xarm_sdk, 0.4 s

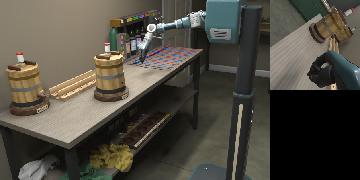R 640 -166 121, 21 0 -98, 2 100 0, 9, tips 15 33 125, 24 55 125, 6 59 126, -10 43 56, -22 42 51. Base. Camera -338 1547 676, 49 -79 -37, -86 -51 -4
arm.set_servo_cartesian([640.1, -165.9, 121.2, 179.7, 12.4, 178.8])
arm.set_gripper_position(79)
arm.move_thumb(15.3, 33.1, 124.8)
arm.move_index(23.6, 54.7, 125.1)
arm.move_middle(6.3, 59.5, 126.3)
arm.move_ring(-10.0, 43.1, 55.9)
arm.move_little(-22.0, 41.9, 50.9)
base.move(0.0, 0.0, 0.0)

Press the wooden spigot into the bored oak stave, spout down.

arm.set_servo_cartesian([644.0, -165.7, 118.9, 179.8, 12.1, 178.8])
arm.set_gripper_position(0)
arm.move_thumb(14.7, 46.0, 120.8)
arm.move_index(22.6, 51.2, 123.8)
arm.move_middle(5.8, 49.8, 121.7)
arm.move_ring(-10.1, 42.7, 55.8)
arm.move_little(-21.6, 41.8, 50.7)
base.move(2.6, -0.8, 0.1)
